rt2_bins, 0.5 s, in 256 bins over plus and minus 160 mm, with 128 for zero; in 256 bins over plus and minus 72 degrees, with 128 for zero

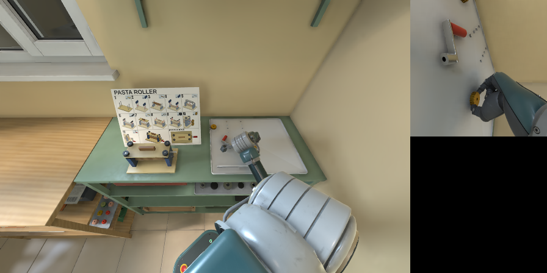R 278 -520 18, -40 -41 -82, 71 -70 0, 14, tips 15 26 124, 16 67 125, 6 44 68, -9 40 60, -21 40 54. Base. Head -39 50. Camera 110 -53 619, 50 -40 -77, -63 -78 0

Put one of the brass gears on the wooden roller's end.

0 128 128 178 128 128 128 255 128 131 127 128 125 127 128 129 125 127 129 127 127 128 126 128 128 128 128 128
